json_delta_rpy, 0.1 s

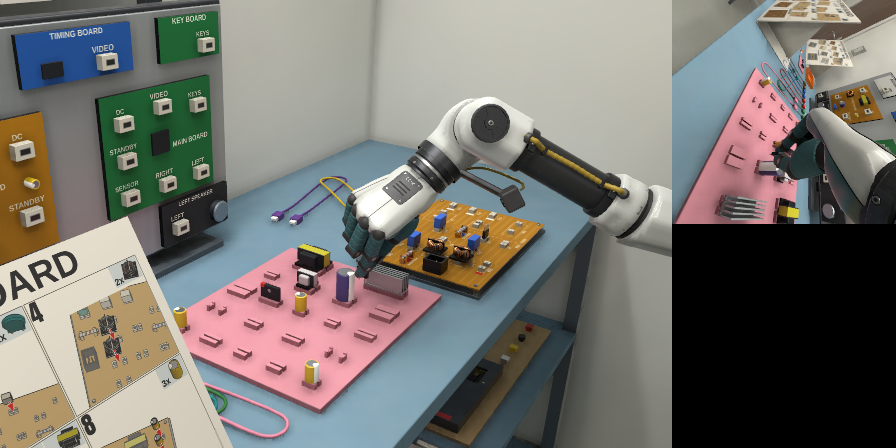R 536 -216 79, 39 -14 -91, 51 85 9, 0, tips 14 36 124, 18 50 125, 6 44 64, -10 41 57, -22 41 52. Base. Camera 420 589 489, 17 -90 -40, -98 -20 3

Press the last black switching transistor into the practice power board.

{"arm": {"position": {"x": -9.3, "y": -12.5, "z": 1.4}, "rotation": {"roll": 0.2, "pitch": 0.0, "yaw": -3.9}, "index": {"index_x": 0.3, "index_y": 1.1, "index_z": 0.2}, "middle": {"middle_x": 0.0, "middle_y": 0.7, "middle_z": -0.9}, "ring": {"ring_x": 0.4, "ring_y": 1.7, "ring_z": -0.6}}}
